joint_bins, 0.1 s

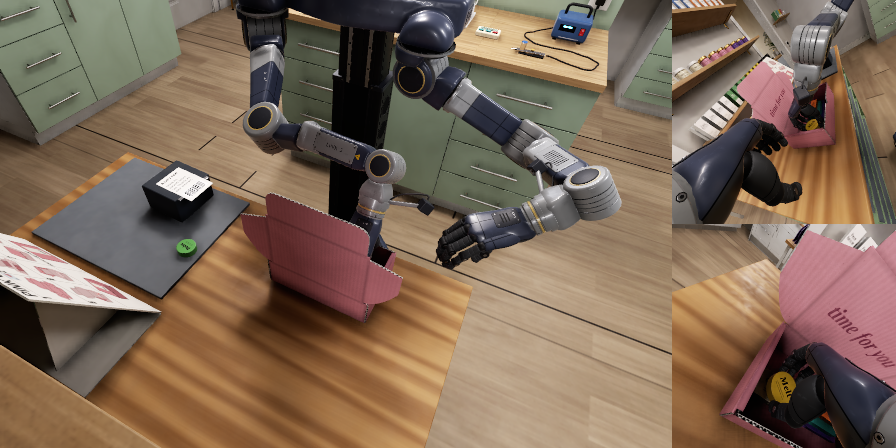R joints -36 71 -68 49 25 -88 81, 466 253 900, -1 0 -100, 100 -2 -1, 42, tips 15 19 124, 21 75 125, 4 76 125, -13 69 122, -28 71 109. L joints 84 72 -61 71 114 -97 -71, 427 433 1022, 13 -23 -96, -46 85 -26, 58, tips 15 -10 125, 21 -83 125, 4 -84 125, -13 -84 121, -28 -86 109. Torso joints 567. Base. Camera 968 405 1609, -63 -27 -73, -43 90 4

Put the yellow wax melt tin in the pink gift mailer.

128 128 128 127 128 129 128 71 128 128 128 128 128 128 128 128 128 128 128 128 128 128 128 128 128 128 128 128 128 128 153 128 128 128 128 128 128 128 128 128 128 128 128 128 128 128 128 128 128 128
